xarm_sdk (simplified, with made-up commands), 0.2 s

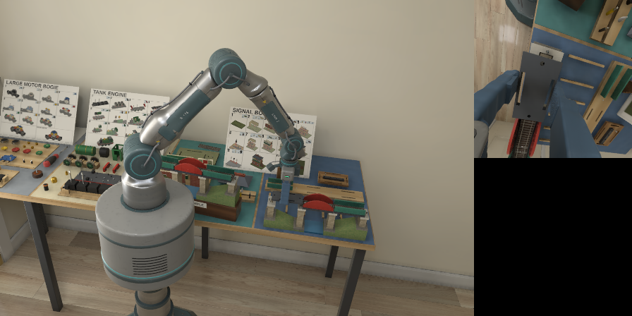R 60 -547 138, 6 -4 -100, 92 -37 7, 57. Base. Camera -1202 -16 1102, 83 -21 -52, -22 -97 5
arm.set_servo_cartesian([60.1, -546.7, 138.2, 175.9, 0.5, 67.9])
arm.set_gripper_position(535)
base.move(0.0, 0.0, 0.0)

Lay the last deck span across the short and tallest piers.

arm.set_servo_cartesian([60.4, -546.5, 136.5, 175.9, 0.6, 68.0])
arm.set_gripper_position(443)
base.move(0.0, 0.1, 0.0)
